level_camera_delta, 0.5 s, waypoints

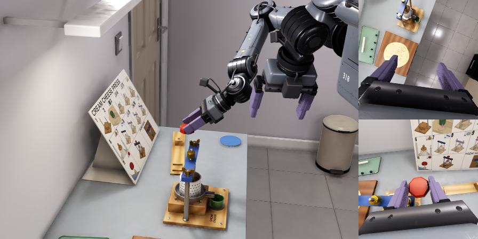R 47 675 1346, -77 63 -1, -1 1 100, 49. L 222 403 888, -6 94 35, 100 4 5, 94. Base. Camera 907, 1 44 90, 100 -3 0

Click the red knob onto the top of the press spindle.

R508481387500477500487 L500500500 B500500500
